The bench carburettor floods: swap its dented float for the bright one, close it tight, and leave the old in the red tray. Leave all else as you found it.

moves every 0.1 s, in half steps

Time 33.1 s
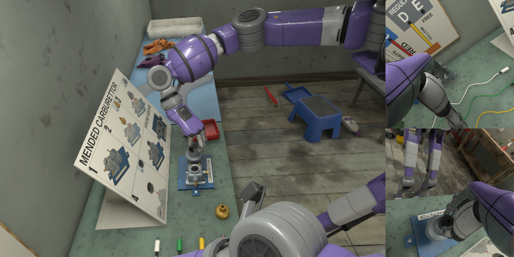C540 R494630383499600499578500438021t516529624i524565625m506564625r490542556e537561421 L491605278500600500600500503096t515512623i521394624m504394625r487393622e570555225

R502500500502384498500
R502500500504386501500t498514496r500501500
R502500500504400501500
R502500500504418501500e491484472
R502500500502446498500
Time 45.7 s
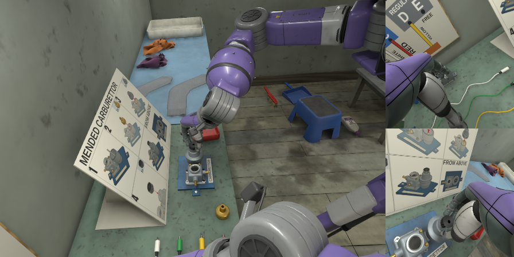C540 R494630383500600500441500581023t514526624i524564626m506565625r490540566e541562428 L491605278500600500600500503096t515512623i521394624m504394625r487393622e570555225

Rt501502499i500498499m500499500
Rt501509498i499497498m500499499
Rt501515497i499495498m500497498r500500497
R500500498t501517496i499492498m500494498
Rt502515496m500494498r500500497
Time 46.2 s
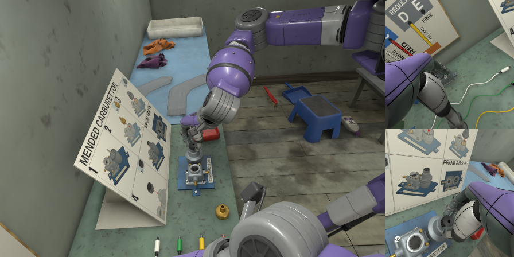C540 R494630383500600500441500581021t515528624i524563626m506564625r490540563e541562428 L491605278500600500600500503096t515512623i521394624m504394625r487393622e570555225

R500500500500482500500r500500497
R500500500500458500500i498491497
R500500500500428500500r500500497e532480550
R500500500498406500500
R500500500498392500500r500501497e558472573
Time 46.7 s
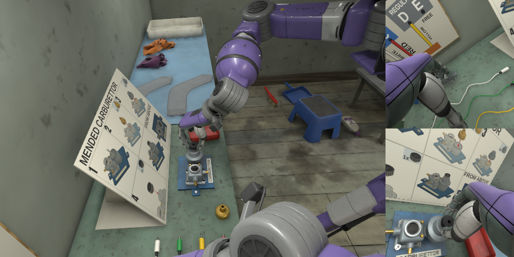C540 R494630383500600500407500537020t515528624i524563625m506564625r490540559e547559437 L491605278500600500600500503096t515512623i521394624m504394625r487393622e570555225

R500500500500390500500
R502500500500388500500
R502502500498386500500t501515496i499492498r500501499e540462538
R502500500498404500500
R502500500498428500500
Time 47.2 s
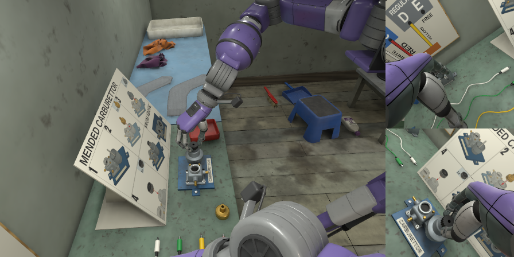C540 R494630383500600501414501449020t515529624i524563626m506564625r490542557e557551449 L491605278500600500600500503096t515512623i521394624m504394625r487393622e570555225

R500500500498442500500t501514496r500501499
R500500502498448500500
R500500502500448500500e496504497
R498500500502444500500e500534500
R500500500500442500500e498554498
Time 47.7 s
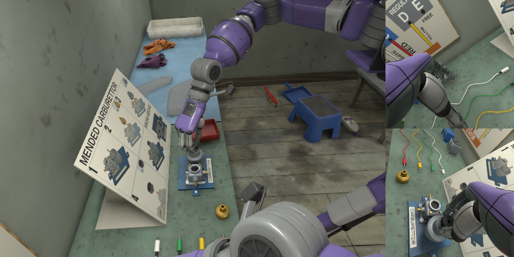C540 R494630383500600501448501415020t515528624i525563626m506564625r490543556e556550448 L491605278500600500600500503096t515512623i521394624m504394625r487393622e570555225

R500500500500440500500e497556493
R500500500500426500500
R500500500500406500500
R500502500500390500500
R500500500500388500500e435516421
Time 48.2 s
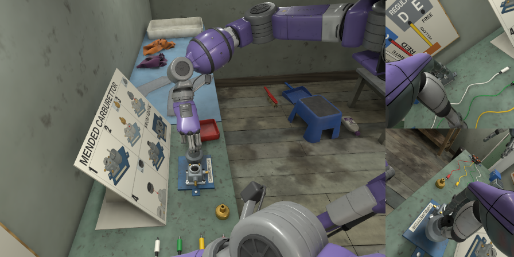C540 R494630383500600500523500403020t515528624i524563626m506564625r490543556e549562440 L491605278500600500600500503096t515512623i521394624m504394625r487393622e570555225

R502500500500388500500
R500500500502388500500
R502502500504388501500e443494398
R500500500504388501500
R500500500504388501500e463486410
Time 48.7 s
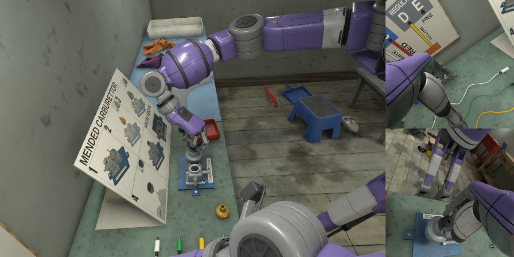C540 R494630383500600499594499465020t514528624i524562626m506564625r490543556e535563416 L491605278500600500600500503096t515512623i521394624m504394625r487393622e570555225

R500500500504388501500
R500500500504398501500
R500500500504416501500
R500492502502446502500
R500480502502476502500e497476504
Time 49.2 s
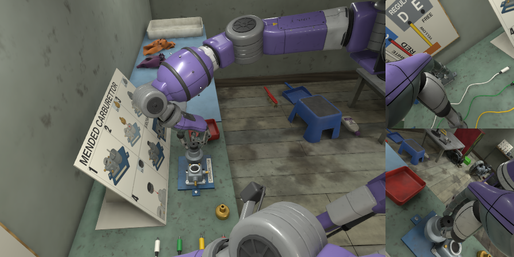C540 R495629383501600499594500534020t515528624i525563626m507563625r490543556e531560406 L491606278500600500600500503096t515512623i521394624m504394625r487393622e570555225

R506468503502506502500
R509464506502526500500
R531476520502538500500
R559494535502540500500
R576526544500540500500
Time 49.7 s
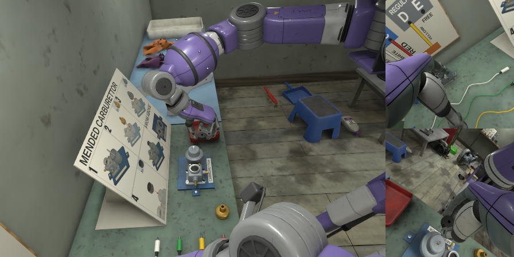C540 R503624388500600500600500509020t514528624i524562626m506564625r490543556e535556418 L491605278500600500600500503096t515512623i521394624m504394625r487393622e570555225

R576554544498540500500e547518590
R561582535500542500500e541530564
R544596524500542498500e535548541
R526592513500538498500
R513580508500534500500
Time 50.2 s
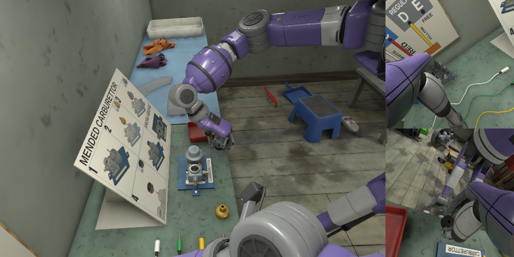C540 R515645395501600501596500474020t514528624i524562626m506564625r490543556e544565433 L491605278500600500600500503096t515512623i521394624m504394625r487393622e570555225

R502554502500526502500
R500530500500518502500
R500516500498510500500
hold
R500500500500500500500
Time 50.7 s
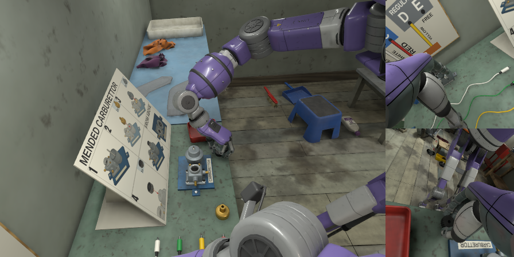C540 R515651395501600500593499463020t514528624i524562626m507564625r490543556e546570433 L491605278500600500600500503096t515512623i521394624m504394625r487393622e570555225

hold
Rt503513497i498493498
Rt501506499i499497499m500498499
Rt499500500i501500500m500501500
Rt499499500i500501500
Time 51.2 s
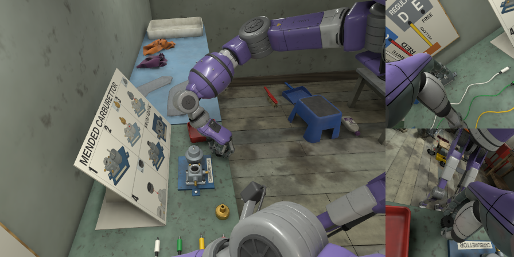C540 R515651395500600500593500463023t514527624i525563626m507565625r490543556e546570433 L491605278500600500600500503096t515512623i521394624m504394625r487393622e570555225

Rt500499500i500502500m500502500
Rt500498500i500502500m500502500
Rt500496500i500504500m500504500
Rt501491500i500511500m500509500r500498504
Rt501487500i499515500m500513500r500499505
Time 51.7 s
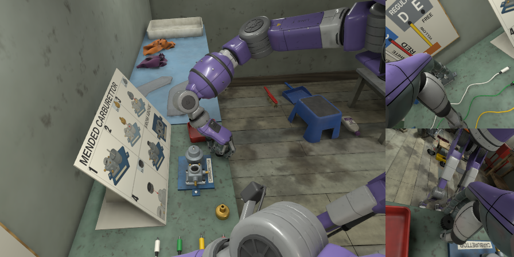C540 R515651395500600500593500463038t514520624i525572626m507573625r490542558e546570433 L491605278500600500600500503096t515512623i521394624m504394625r487393622e570555225

Rt501490500m500511500r500499505
Rr500499506
Rr500499505
Rr500499504
hold
hold
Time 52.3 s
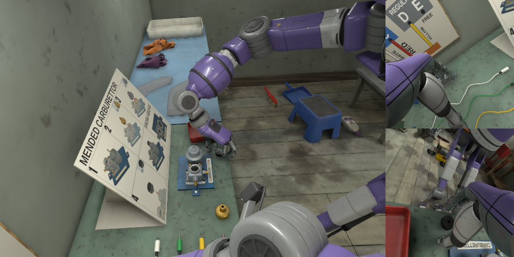C540 R515651395500600500593500463054t515512624i524581626m507581625r490540566e546570433 L491605278500600500600500503096t515512623i521394624m504394625r487393622e570555225

R500488500500510500500
R500470500500522500500
R496444497500532500500
R491422494500538500500e520460536
R474410487500540500500e510456524
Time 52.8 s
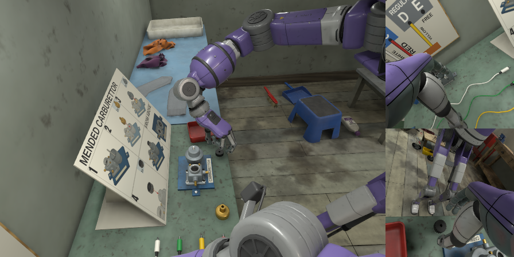C540 R515641395500600501583500445054t515512624i524581626m507581625r490540566e549565439 L491605278500600500600500503096t515512623i521394624m504394625r487393622e570555225

R455410478500540500500e501462508
R437428466498540500500e482476485
R424454458498540500500e466488463
R426484460500540500500e470498462
R439508467500540500500
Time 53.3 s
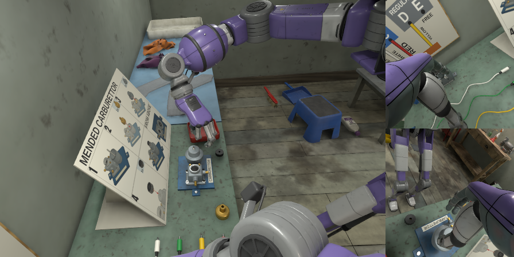C540 R499625386500600500558500419054t515512624i524581626m507581625r490540566e544559434 L491606278500600500600500503096t515512623i521394624m504394625r487393622e570555225

R465530482500538500500
R487544494500534502500
R500544502500528502500
R502534500500518502500
R500518500500510500500
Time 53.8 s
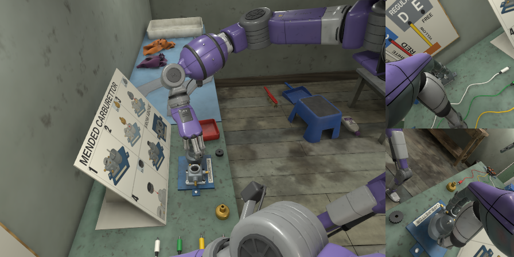C540 R494634384500600500534500406054t515512624i524581626m507581625r490540566e545564434 L491605278500600500600500503096t515512623i521394624m504394625r487393622e570555225

R500508500500504500500
hold
hold
Rt500504500i500496500m500496500
Rt500505500i500495500m500495500
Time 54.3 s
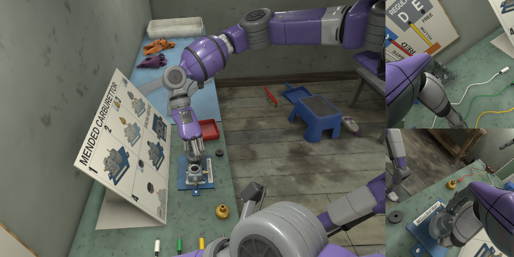C540 R494635384500600500533500405051t515514624i524579626m507579625r490540566e546565435 L491605278500600500600500503096t515512623i521394624m504394625r487393622e570555225

R500502500t500505500i500494500m500495500
Rt500504500i500494500m500495500
Rt500504500i500493500m500495500
Rt500504500i500493500m500495500
Rt500504500i500493500m500495500
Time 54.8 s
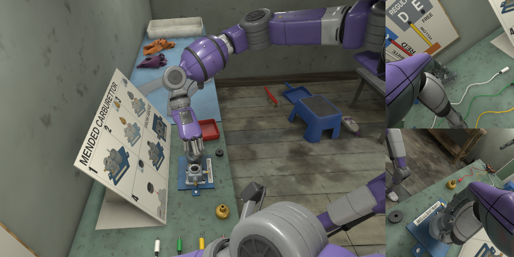C540 R494635384500600500533500405035t515520624i524569626m507571625r490540566e545565435 L491605278500600500600500503096t515512623i521394624m504394625r487393622e570555225

Rt500504500i500493499m500495500
Rt500505500i500498499m500495500
Rt500501500i500497499m500499500
Rt500506499i499494499m500497499r500500499
Rt500510498i499491499m500495498r500500497
R500496500t501511498i499491498m499494498
R498480500t501512497i498491497r500500497
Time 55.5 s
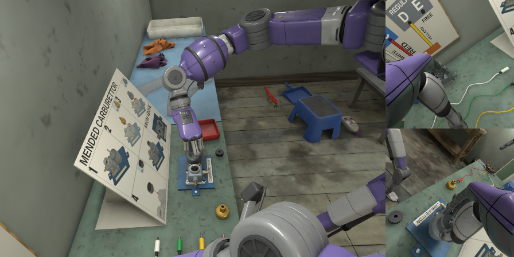C540 R495635383500600500533500405030t515523624i525567626m506568625r490540564e545565435 L491605278500600500600500503096t515512623i521394624m504394625r487393622e570555225

R498462500500504500500t501514497i498491497m500493498r500500497
R500452500500518500500r500500497e516468525
R500448498500534500500r500500497
R499452494500540500500r500501497
R498462479500540500500
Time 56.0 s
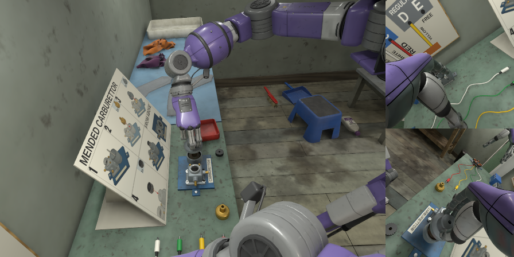C540 R494624383500600500513500401029t515523624i524566626m507568625r490540559e549558441 L491605278500600500600500503096t515512623i521394624m504394625r487393622e570555225

R493478448500540500500
R490496417500540500500r500501498e484484485
R486510396498540500500e469486466
R487524392498540500500e461490455
R486540394500540502500t502514497r500501499
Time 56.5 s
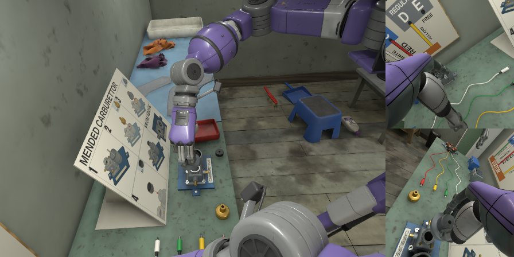C540 R492623362501600500478500403029t515523624i524566626m507568625r490542556e545554436 L491605278500600500600500503096t515512623i521394624m504394625r487393622e570555225

R488556405500540502500
R490572421500540502500
R492584440500540500500
R496582465500536502500
R499566486500530502500e491530472
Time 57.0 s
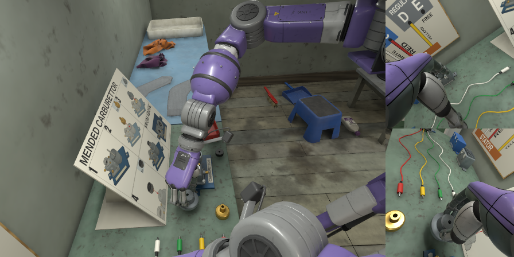C540 R490641344501600500446501416029t515523624i524566626m507568625r490543556e536557420 L491605278500600500600500503096t515512623i521394624m504394625r487393622e570555225

R499548496500524502500e498530487
R498526500500516502500
hold
R498500502500502500500
hold
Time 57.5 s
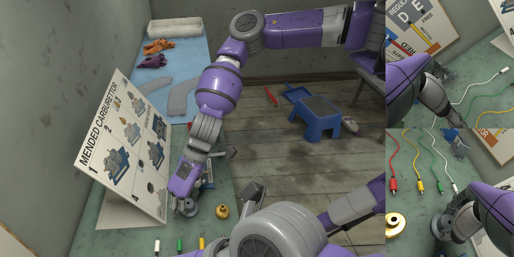C540 R489648344500600500436500423029t515523624i524566626m507568625r490543556e536562419 L491605278500600500600500503096t515512623i521394624m504394625r487393622e570555225

R500500500
Rt501509498i499494499m500496499
Rt500502500i500499500m500499500
Rt500499500i500501500m500501500
Rt500499500i500501500m500501500
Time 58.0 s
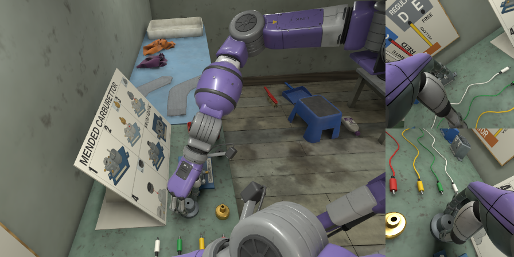C540 R489648344500600500436500423033t515521625i524568626m507569626r490543556e536562419 L491605278500600500600500503096t515512623i521394624m504394625r487393622e570555225

Rt500499500i500502500m500502500
Rt500498500i500503500m500503500
Rt500494500i500509500m500507500r500499503
Rr500499505
Rt500498500r500499505
Rr500499506
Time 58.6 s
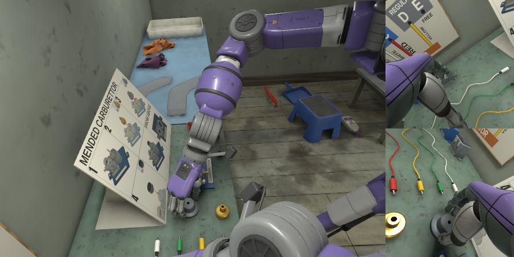C540 R489648344500600500436500423046t515516625i524577626m507576626r490541561e536562419 L491605278500600500600500503096t515512623i521394624m504394625r487393622e570555225

R500496500500502500500r500499505
R500480500500510500500t500501500i499499500r500499504
R501458504500518500500
R503438517500524500500
R504426533500526500500
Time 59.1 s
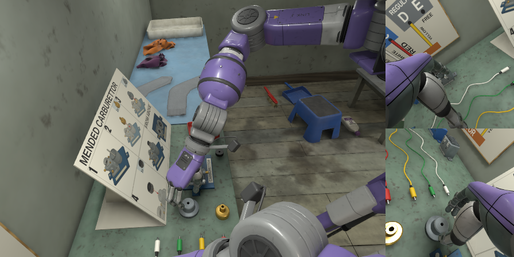C540 R490638346500600500426500433044t515517625i523576626m507576626r490540566e537560423 L491605278500600500600500503096t515512623i521394624m504394625r487393622e570555225

R507430562500526500500
R511444585500526500500e542464570
R515460600500526500500e552470574
R516472604500526500500
R516488604500526498500
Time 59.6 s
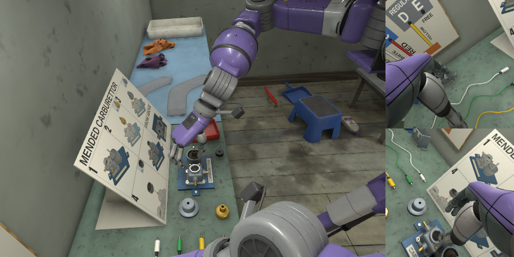C540 R493626369499600500412499452044t515517625i523576626m507576626r490540566e549553440 L491605278500600500600500503096t515512623i521394624m504394625r487393622e570555225

R513496600500526498500
R511508577500526498500
R507522552502526500500
R502540523502524500500e502518500
R501548506500520500500e490522490
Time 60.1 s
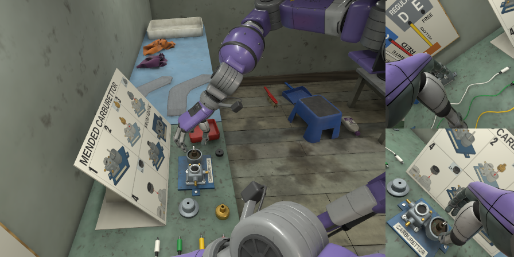C540 R494632384500600500404500473044t515517625i523576626m507576626r490540566e558555449 L491605278500600500600500503096t515512623i521394624m504394625r487393622e570555225

R500542500500516500500
R500526500500510500500
R500510500
R500504500
hold
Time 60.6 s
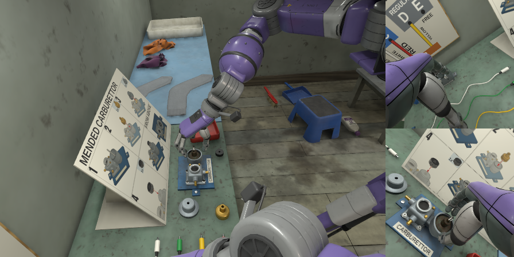C540 R495637384500600500402500479044t515517625i523576626m507576626r490540566e557559448 L491605278500600500600500503096t515512623i521394624m504394625r487393622e570555225

hold
R498500498t500505500i500494500m500495500
R497500495t500506500i500493500m500494500
Ri500493500m500494500
Rt500505500i500493500m500494500
Rt500505500i500493500m500494500
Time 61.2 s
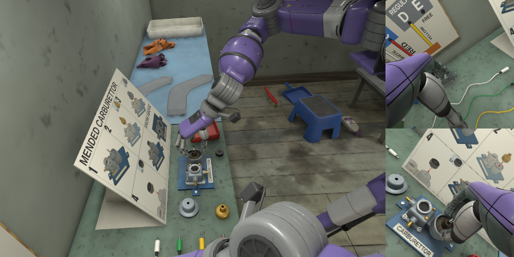C540 R494637383500600500402500479030t515523625i523567626m507569626r490540566e556559447 L491605278500600500600500503096t515512623i521394624m504394625r487393622e570555225

Rt500505499i500492499m500494499
Rt500506499i500492499m500494499
Rt500505500i500493500m500494500
Ri500495500m500495500
Rt500503500i500494500m500495500
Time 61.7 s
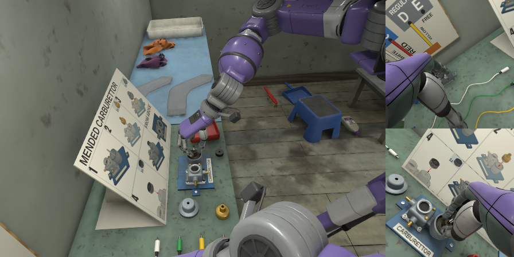C540 R494637383500600500402500478012t515531624i523556626m507560625r490540566e556559447 L491605278500600500600500503096t515512623i521394624m504394625r487393622e570555225

Rt500505500i500494500m500495500
Rt500501500i500498500m500499500
Rt501506498i499497498m499498498
Rt501512496i498495497m499495497r500500497
Rt502516495i498494497m499493497
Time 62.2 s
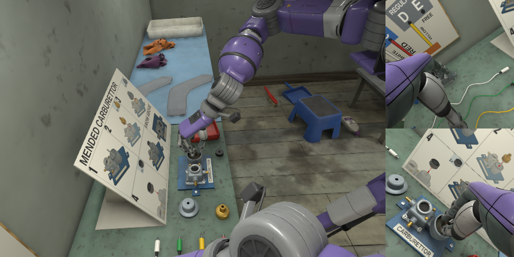C540 R494637383500600500402500478008t515532624i523552626m506557625r490540565e556559447 L491606278500600500600500503096t515512623i521394624m504394625r487393622e570555225

Ri499495496m500494497r500500497
R500500502t502516495i499493497m500492497r500500497
R500496502
R500482500r500500497
R500464500500502500500
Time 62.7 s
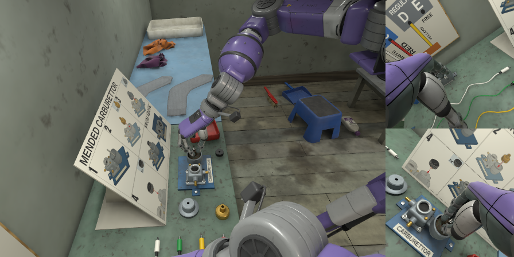C540 R494635383500600500402500479006t516534624i524553626m506557625r490540560e556558448 L491606278500600500600500503096t515512623i521394624m504394625r487393622e570555225

R500450500500506500500t500514496r500501497
R500444500500510498500
R498438500500514498500
R500440502500514500500r500501499e500472500
R502448511500514500500e505470505
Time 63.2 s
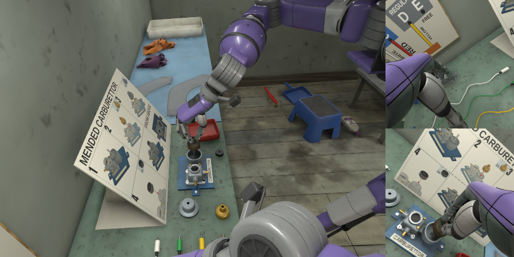C540 R494621383500600500401500488006t515534624i524552626m506557626r490541557e557552449 L491605278500600500600500503096t515512623i521394624m504394625r487393622e570555225

R506462523500514500500e514480511
R513480551500514500500r499501499
R519492578500514500500
R523508600500514498500
R522516603500514500500
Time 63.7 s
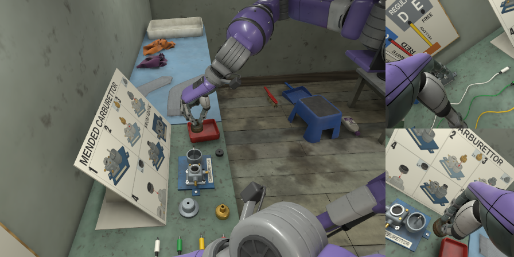C540 R497616399500600500400500500006t515534624i524552626m506557626r489543556e568550457 L491606278500600500600500503096t515512623i521394624m504394625r487393622e570555225

R523530602502514500500
R523544598502514500500
R518560580500512500500
R514570561500512500500
R508562534500508500500e502508500
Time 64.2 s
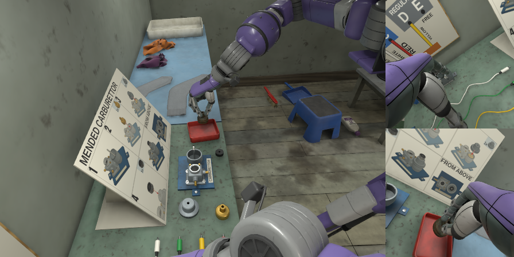C540 R502629421500600500401500512006t515534624i524552626m506557626r489543556e582554463 L491605278500600500600500503096t515512623i521394624m504394625r487393622e570555225

R504546513500506500500
R500524502
hold
hold
hold
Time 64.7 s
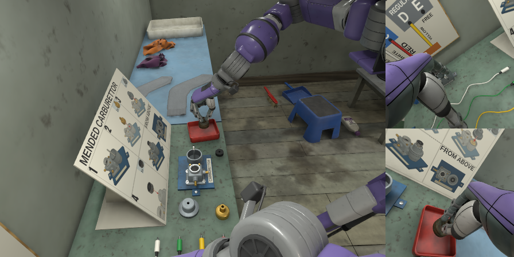C540 R503635423500600500401500515006t515534624i524552626m506557626r489543556e581555462 L491605278500600500600500503096t515512623i521394624m504394625r487393622e570555225

R500514500
R500528500
R500538500
R500536500
R500528500
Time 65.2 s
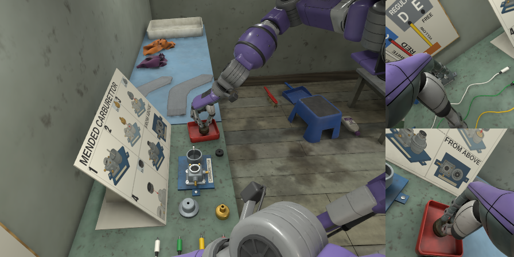C540 R503643423500600500401500515006t515534624i524552626m506557626r489543556e579557461 L491605278500600500600500503096t515512623i521394624m504394625r487393622e570555225

R500518500
hold
hold
hold
Rt500507498i499496498m500495498
Rt500499500i500499500m500499500
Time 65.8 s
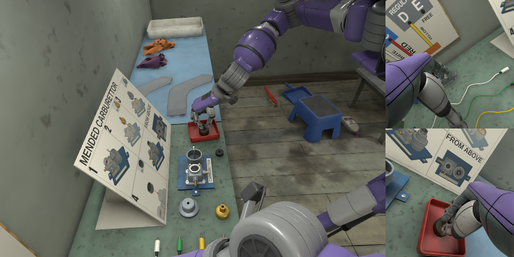C540 R503644423500600500401500515007t515533624i524552626m506557626r489543556e578558461 L491605278500600500600500503096t515512623i521394624m504394625r487393622e570555225

Ri500501500m500501500
Rt500499500i500502500m500502500
Rt500499500i500503500m500503500
Rt500498500i500503500m500503500
Rt500492500i499512500m500508500r500499504
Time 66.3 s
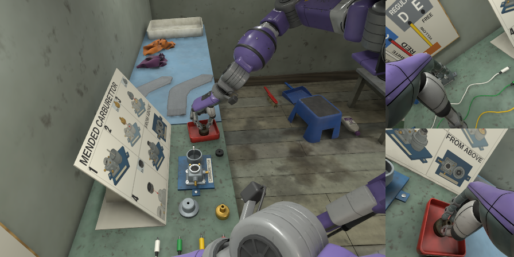C540 R503644423500600500401500515014t515530625i525556626m506561626r489543556e578558461 L491605278500600500600500503096t515512623i521394624m504394625r487393622e570555225

Rt500489500i500516500m500511500r500499505
Rt500493500i499513500r501499505
Rt500498500r501499505
Rr500499505
Rr500499504
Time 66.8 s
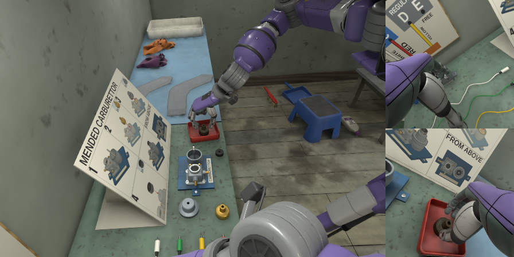C540 R503644423500600500401500515034t515522625i523571626m506572626r490541565e578558461 L491605278500600500600500503096t515512623i521394624m504394625r487393622e570555225

hold
hold
R500492500500496500500
R500476500500490500500
R501456494500484500500
R503440482500480500500
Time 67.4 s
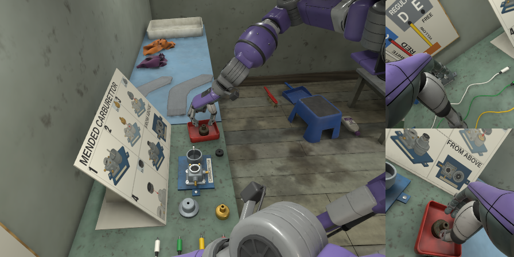C540 R503639422500600500400500508034t515522625i523571626m506572626r490540566e580556462 L491605278500600500600500503096t515512623i521394624m504394625r487393622e570555225

R505434462500478500500
R507438440500476500500
R508448420500476500500e481482495
R509458406500478500500
R510468400500478498500
